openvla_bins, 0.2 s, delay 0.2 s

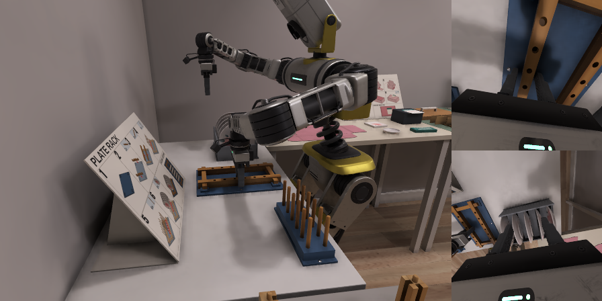R -81 -262 1172, 3 94 35, -10 -35 93, 58. L 50 104 921, 3 94 35, -11 -35 93, 36. Base. Camera 447, -3 -94 -35

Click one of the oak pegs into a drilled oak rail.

128 128 128 128 128 128 135 129 119 97 128 128 128 75 128 128 128
